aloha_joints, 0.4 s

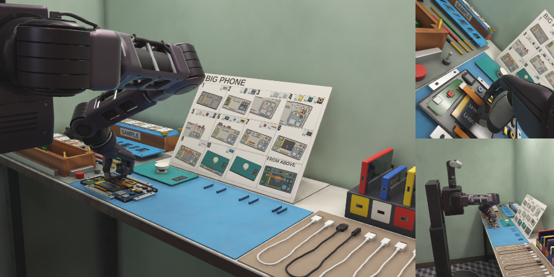R joints 86 -7 -120 104 44 -80 124, 397 135 10, 0 0 -100, 100 5 0, 2, tips 15 27 90, 16 47 91, 6 38 54, -8 35 49, -18 35 44. Torso joints 641. Base. Camera -247 -711 387, 74 63 -24, 65 -76 3
[1.505, -0.118, -2.097, 1.822, 0.760, -1.403, 2.158, 0.03, 0.015, 0.027, 0.090, 0.016, 0.047, 0.091, 0.006, 0.038, 0.054, -0.008, 0.035, 0.049, -0.018, 0.035, 0.044, 0.641, 0.000, 0.000, 0.000]

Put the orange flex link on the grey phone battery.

[1.497, -0.118, -2.102, 1.815, 0.753, -1.399, 2.158, 0.00, 0.015, 0.032, 0.088, 0.017, 0.043, 0.089, 0.006, 0.038, 0.054, -0.008, 0.034, 0.049, -0.017, 0.034, 0.045, 0.641, 0.000, 0.000, 0.000]
